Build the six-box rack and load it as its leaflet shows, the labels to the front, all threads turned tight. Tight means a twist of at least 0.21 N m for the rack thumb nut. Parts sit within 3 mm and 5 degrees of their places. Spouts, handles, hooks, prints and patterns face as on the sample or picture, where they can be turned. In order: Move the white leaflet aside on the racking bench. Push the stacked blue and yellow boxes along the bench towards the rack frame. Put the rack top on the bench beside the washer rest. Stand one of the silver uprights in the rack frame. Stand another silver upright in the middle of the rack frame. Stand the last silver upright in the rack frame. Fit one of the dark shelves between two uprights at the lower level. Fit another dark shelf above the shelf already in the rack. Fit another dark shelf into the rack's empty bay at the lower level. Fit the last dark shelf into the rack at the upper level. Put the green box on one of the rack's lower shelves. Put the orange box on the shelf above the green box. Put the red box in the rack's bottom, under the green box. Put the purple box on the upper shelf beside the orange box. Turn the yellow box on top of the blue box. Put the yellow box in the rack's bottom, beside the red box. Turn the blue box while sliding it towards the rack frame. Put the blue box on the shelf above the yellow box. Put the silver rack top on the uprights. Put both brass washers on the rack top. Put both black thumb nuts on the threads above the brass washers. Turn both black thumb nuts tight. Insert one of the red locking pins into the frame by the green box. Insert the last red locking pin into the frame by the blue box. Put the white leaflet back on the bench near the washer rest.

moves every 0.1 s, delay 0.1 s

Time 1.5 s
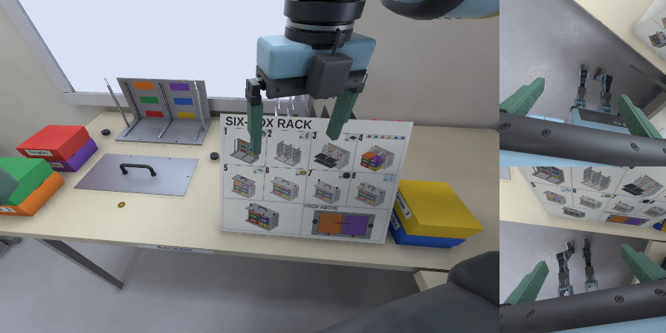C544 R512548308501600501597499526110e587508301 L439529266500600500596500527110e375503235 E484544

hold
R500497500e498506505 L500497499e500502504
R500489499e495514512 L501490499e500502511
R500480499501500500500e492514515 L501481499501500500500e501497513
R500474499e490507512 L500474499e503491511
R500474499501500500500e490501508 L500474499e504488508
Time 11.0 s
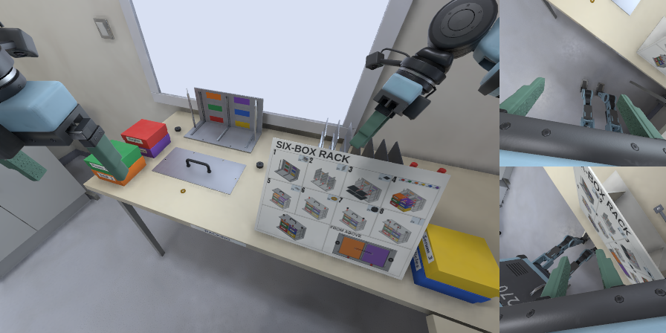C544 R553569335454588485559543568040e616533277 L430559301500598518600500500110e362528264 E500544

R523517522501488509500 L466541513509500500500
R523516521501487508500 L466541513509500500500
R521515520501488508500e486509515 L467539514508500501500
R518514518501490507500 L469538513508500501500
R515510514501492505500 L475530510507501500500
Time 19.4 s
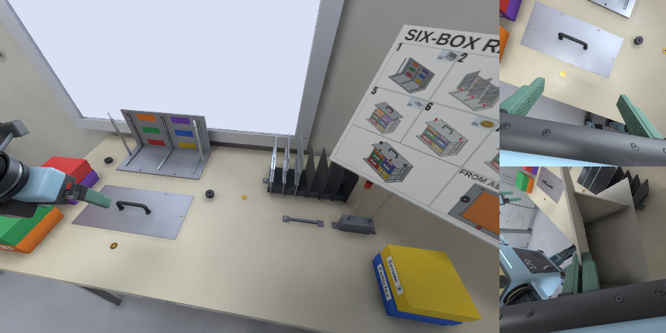C544 R604528329438579500564550559003e625519263 L407587310500593537600500500110e351546245 E500544

B546481462
B538485469
B528489477
B516494486
hold
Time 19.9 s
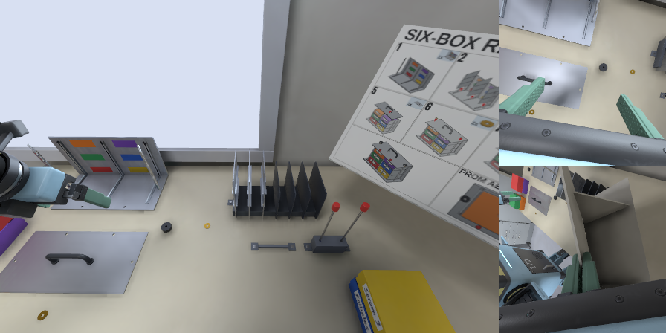C544 R604528329438579500563550559003e623519262 L407587310500593537600500500110e349546240 E500544

hold
hold
hold
hold
hold
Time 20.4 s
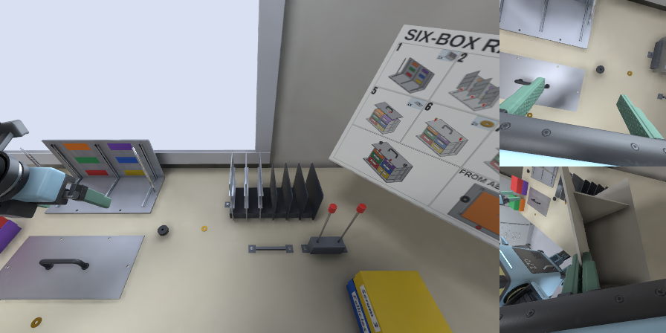C543 R604528329438579500564550559003e623520263 L407587310500593537600500500110e349546240 E500544

hold
hold
hold
hold
R504509502500501500500
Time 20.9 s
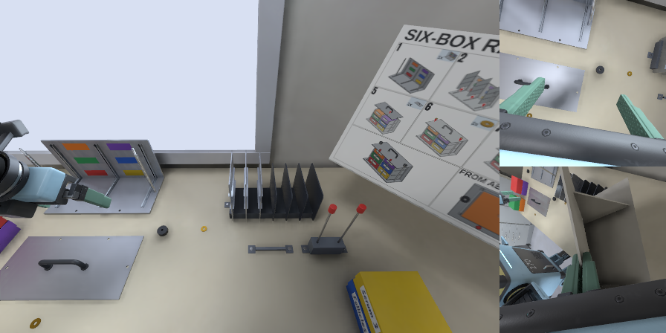C544 R604528329438579500564550559003e623519262 L407587310500593537600500500110e349546240 E500544

R509520505500502501500
R513531507499504501500
R516539509499505501500
R518543510499505500500
R518544511499505500500e505515499
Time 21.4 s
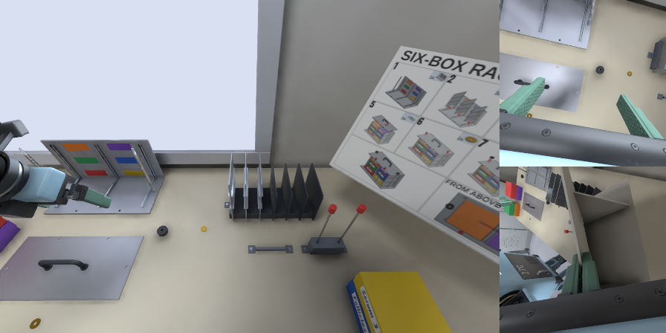C544 R611543333438578504567550555003e627528261 L407587310500593537600500500110e349546240 E500544

R518543511499505500500e503512500
R518543510499505501500
R518545510499505500500
R518542511500505500500
R518543510499505500500
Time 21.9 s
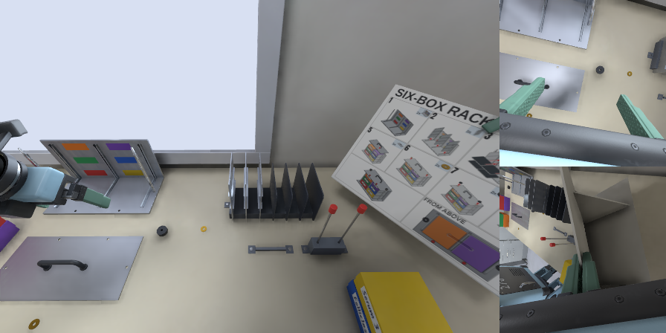C544 R621567339439579510572550549003e628536262 L407586310500593537600500500110e349546240 E500544

R516540509499504501500
R513532508499503501500
R509522506500503500500
R504510502
R501502499
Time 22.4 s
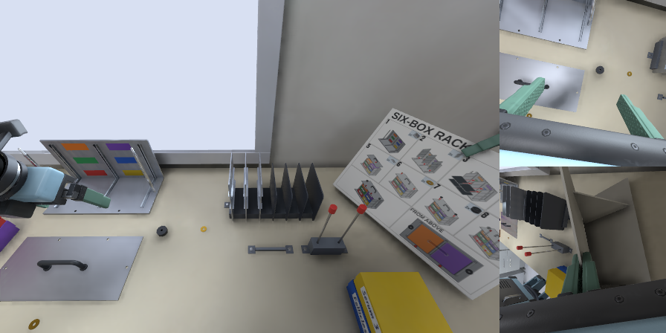C544 R628584343439578514575550543003e627542266 L407586310500593537600500500110e349546240 E500544

hold
hold
hold
hold
R500498500
hold
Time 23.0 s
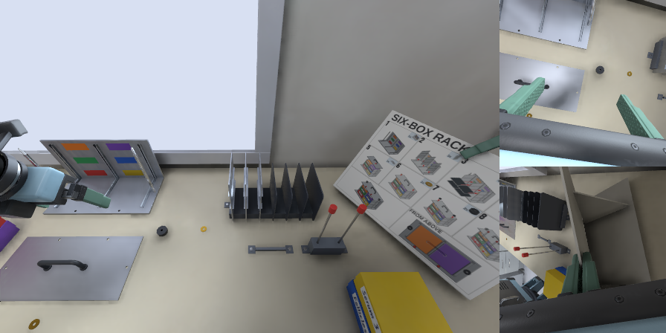C544 R628585343440579514575550543003e626543266 L407586310500593537600500500110e349546240 E500544

hold
R500499499
hold
hold
R500508500
R500516500e499504501
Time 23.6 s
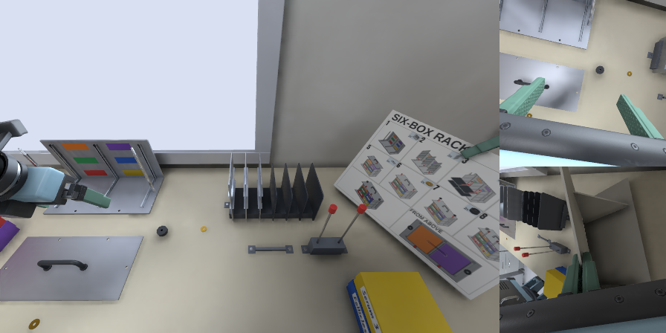C544 R628585343440578514575550543003e627543266 L407586310500593537600500500110e349546240 E500544

R500517499e500504500
R499512499e500503500
R499507499
hold
hold
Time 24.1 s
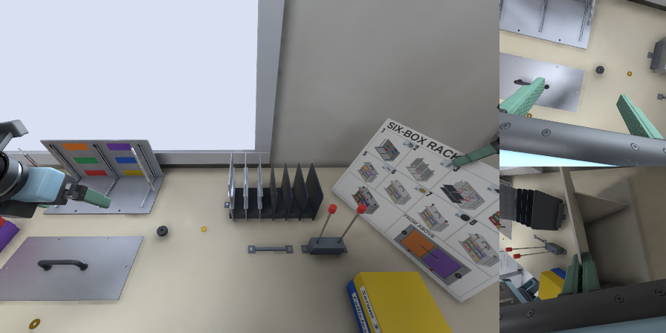C544 R628592343440579514575550544003e627545266 L407587310500593537600500500110e349546240 E500544

R500501500
R500503500499500501500
R500504500
hold
hold
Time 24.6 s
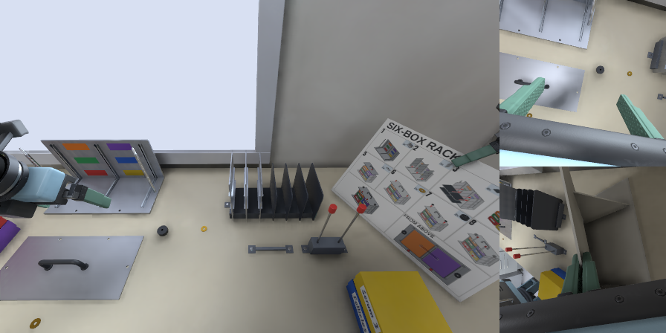C543 R628592343440578514575550544003e627545267 L407587310500593537600500500110e350546240 E500544

R501500501
hold
hold
R499501499500500500500
hold
R500500500
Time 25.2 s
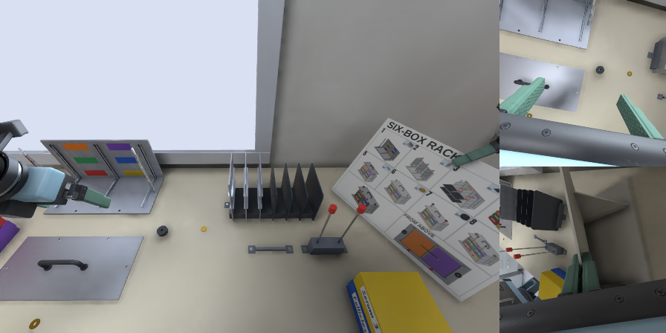C543 R628592343440579514575550544003e627545267 L407587310500593537600500500110e350546240 E500544

R501500500
hold
R500500500
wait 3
R500500500500500500540
R500500500500500500540
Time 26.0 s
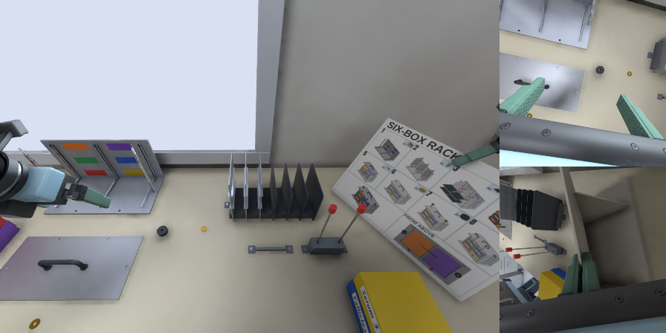C544 R628592343439578514575550544003e626545267 L407587310500593537600500500110e349546240 E500544

R500500500500500500540
hold
hold
hold
hold
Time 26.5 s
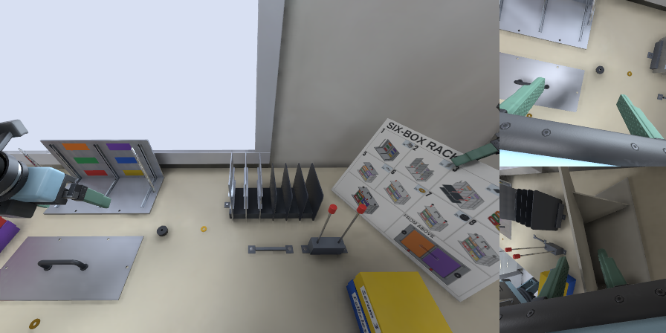C544 R628592343440579514575550544045e626545267 L407587310500593537600500500110e349546240 E500544

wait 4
R500501500
hold
hold
hold
R507493498 L497504502499496500460
R514484495499500500535 L493509504497491499460
R519472492 L489514506495486499460
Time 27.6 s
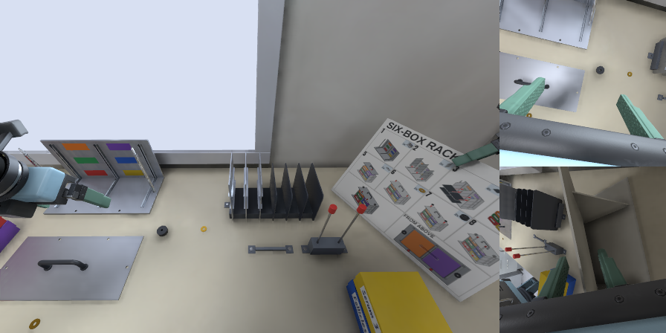C544 R630590343440579514575550543046e625544268 L407588311499593536600500504096e350546241 E500544

R520463488 L486517508494482499460
R514458480 L485519509494480499466
R505457473500499500500 L485520509494479499500
R498458468501498500500 L485520509493478499500
R492460467502495499500e519488459 L485520509493478499500
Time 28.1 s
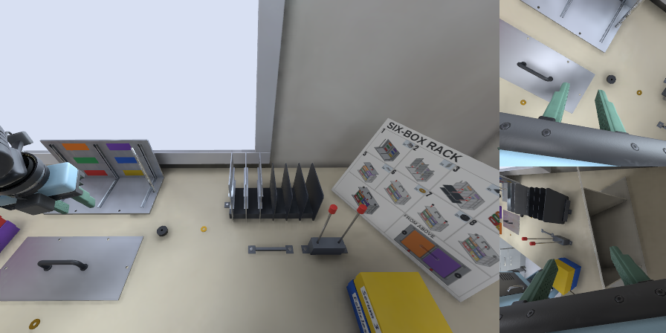C544 R637569332439579513575550544080e631537258 L399597315491597523592500538041e352548248 E500544

R481469468504490497500 L485520509493479499500
R470478469506484495500 L485519509494479499500
R462489471509480494500 L485519509494479499500
R458499473510477494500 L485519509493479499500e505501513
R460515477509478494500 L486520509493479499500
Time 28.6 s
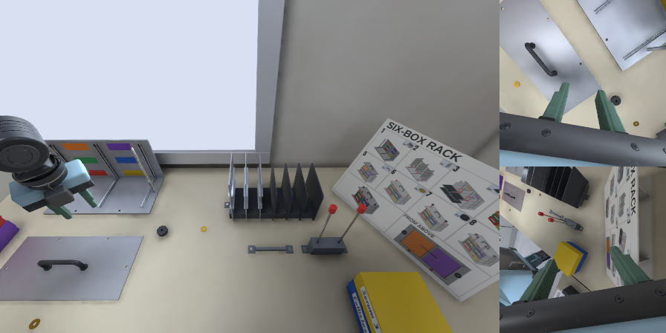C544 R622557316444582508564537567080e638538240 L391608320487599505570505572041e354549256 E500544

R466529482508481495500 L486520509494479499500
R477541489505487498500 L486520508494478499500
R489548495502493499500 L487519509493478499500
R496552498 L487519510493479499500
R499553500 L487520510494479499500
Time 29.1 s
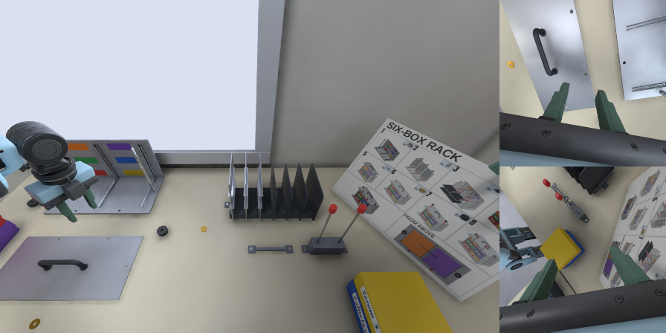C543 R609576309449586503547526584080e640546232 L383619325491599487536515592041e359553264 E500544

R500552500 L487519508494480499500
R500549499 L489517508494482499500
R500539499 L491513507496485499500
R500528500 L494509504497489500500e506501509
R500515500 L496504502
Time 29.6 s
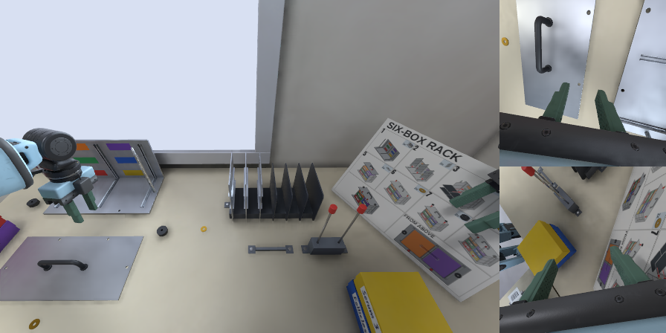C544 R609600308449586502547526584080e640549230 L377627329499597475504525597041e363556270 E500544

L499501501500499500500
hold
R500500500
hold
B492503501
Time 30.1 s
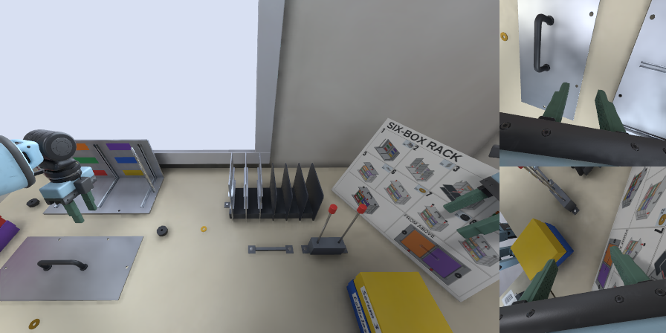C544 R609603308449586502547526584080e640549230 L377628330500597474501526597041e364556271 E500544

B478507502
B464512503
R499496494501500500500 L498498495 B455515503
B455515503
B464512503
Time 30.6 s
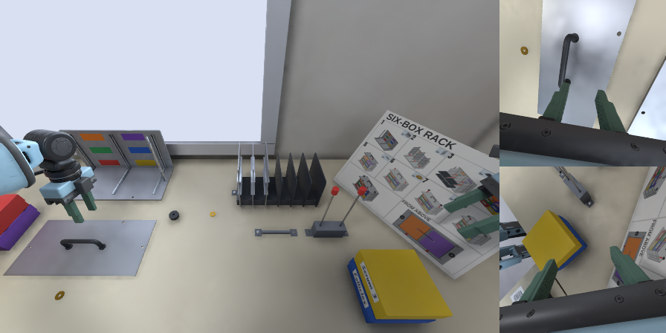C543 R610602309449586503547526584080e640549231 L377628330500597475502525597041e364556272 E500544

B479507502
hold
hold
hold
hold
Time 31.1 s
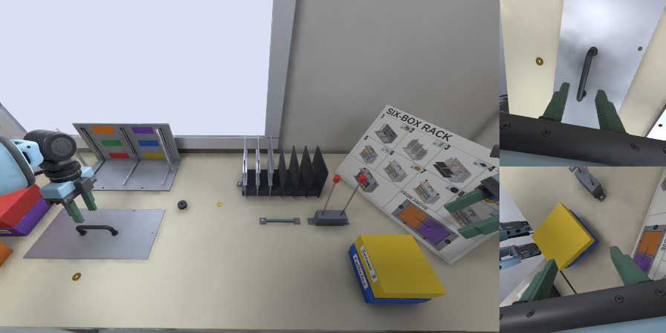C544 R609603308449586502547526584080e640549230 L377628330500597474502526597041e363556270 E500544

R499499498
hold
hold
hold
hold
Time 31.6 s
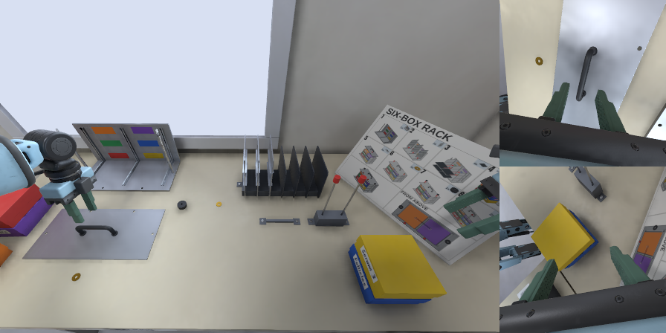C544 R609603308449586502547526584080e640549230 L377628330500597474502526597041e364556271 E500544

hold
hold
hold
R500499501500499500500
R499498501500499499500
R498498502501498498500
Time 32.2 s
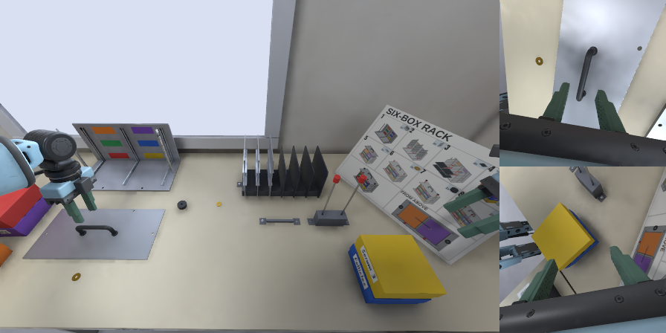C544 R609602309449586502547526585080e640549231 L377628330500597474502526597041e364556271 E500544

R498498502501497498500
R498497502500497499500
R498497503500497498500
R497496504501496498500e498501506
R496496504501495498500e498503506
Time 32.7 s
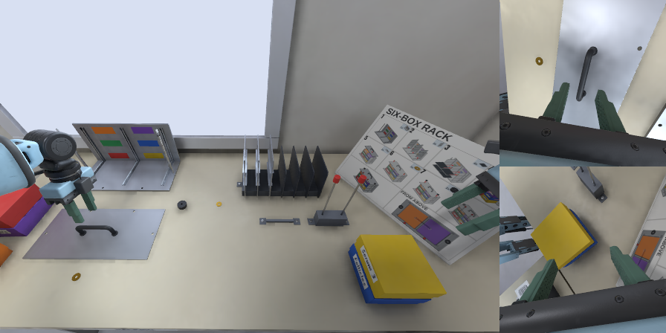C544 R608600310452588500542523588080e639548233 L377628330500597474502526597041e364556271 E500544

R496497503501495498500e498503507
R495496504501495498500e498502507
R494497504501495498500e497504509
R494498505501495498500e498506508
R494498504501495498500e498506508
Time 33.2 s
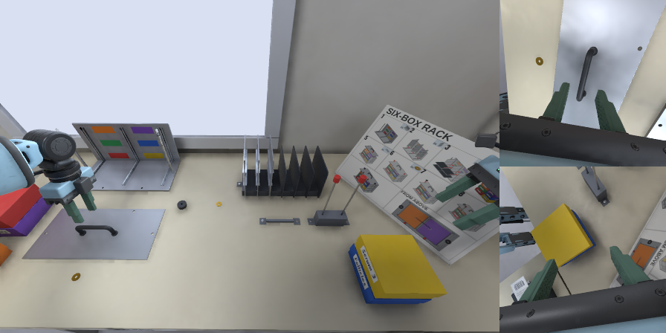C544 R605599312456590497534520592080e639550238 L377628330500597474502526597041e364556271 E500544

R494498504502494498500e498507508
R493497504502494499500e498508507
R494499504502495500500e498509506
R495500503501496500500e498510505
R495500503501496500500e498511504
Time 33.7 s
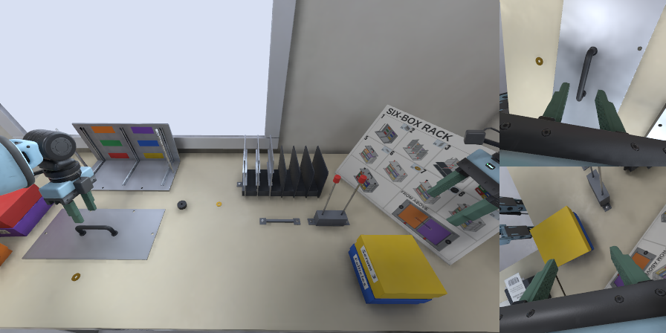C544 R602598315458591496525516595080e638555241 L377628330500597474502526597041e364556271 E500544

R496501502501496500500e498512503
R497501501502497500500e498513502
R499501500502498500500e498515501
R500502499501498501500e498515500
R502503498e498514498
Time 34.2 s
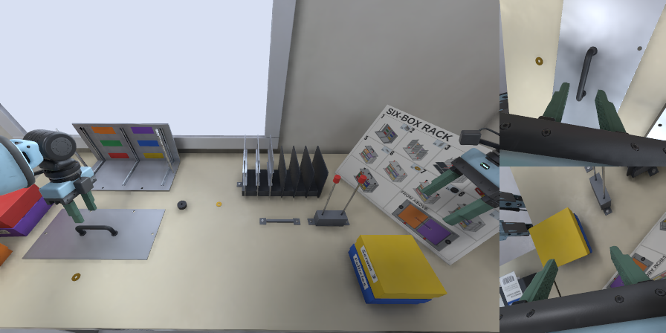C544 R601599315458590496520514597080e637562242 L377628330500597474502526597041e364556271 E500544

R503502498501500501500e498514497
R504504497e498514496
R506504496501500501500e498514495
R507503496501501501500e498513495
R507504495e498513494
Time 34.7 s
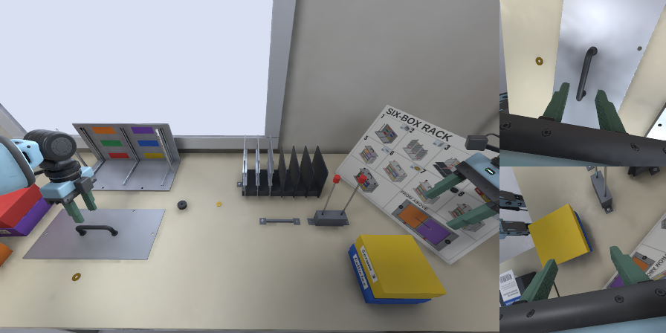C544 R603601313456590498521513597080e636570240 L377628330500597474502526597041e364556271 E500544

R507504495500501500500e499510494
R508503495501502500500e499508493
R508503495500502500500e499508493
R507503495500502500500e499507494
R506504495e499507495
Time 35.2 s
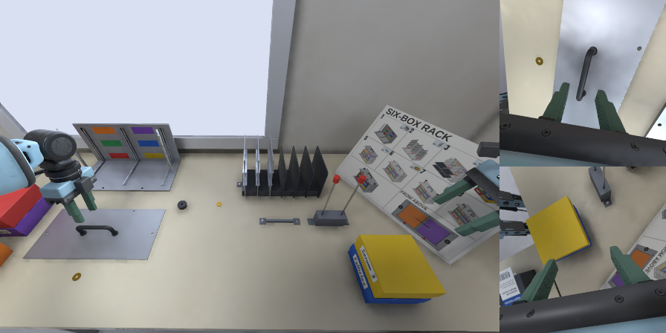C544 R607603310456590499524512596080e635574237 L377628330500597474502526597041e364556271 E500544

R506501496500501500500e499505495
R505501496500501500500e500504496
R504502497500501500500e500503497
R502501498
hold
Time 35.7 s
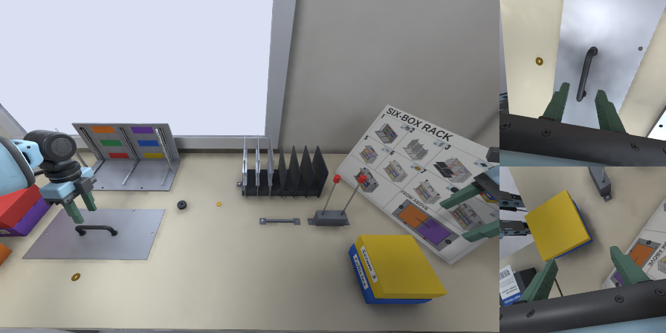C544 R610603308455590500525512596080e635576234 L377628330500597474502526597041e364556271 E500544

hold
hold
R501502499
R501511493501497499500e505491489
R501521486503493498500e506489480
